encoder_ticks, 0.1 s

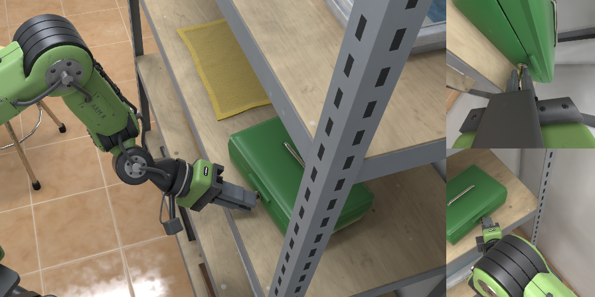R joints 33 63 0 108 44 -43 -39, 387 -433 34, 36 -84 -41, 13 -40 91, 9. Torso joints 315. Camera -107 -582 821, 58 24 -78, 44 -90 5
2421,2768,2042,3275,2543,1558,1606,9,315

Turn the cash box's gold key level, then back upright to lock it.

2373,2820,2021,3250,2647,1562,1635,8,315
